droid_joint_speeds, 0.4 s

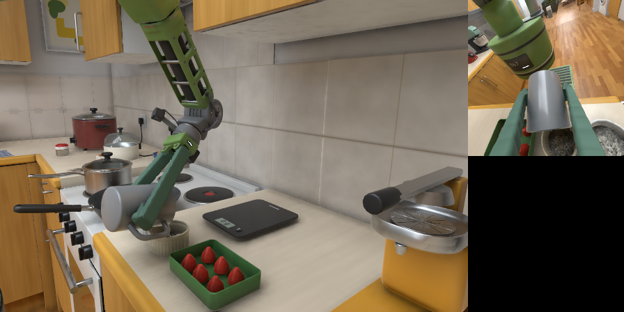R joints -26 59 82 3 92 21, 416 191 102, -74 -30 -60, -18 95 -26, 96. Torso joints 152. Camera 227 -391 351, 60 77 -21, 79 -61 1

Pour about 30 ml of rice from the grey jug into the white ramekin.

[-0.04, -0.20, 0.30, -0.04, -0.39, 0.09, 0.38, 0.000]
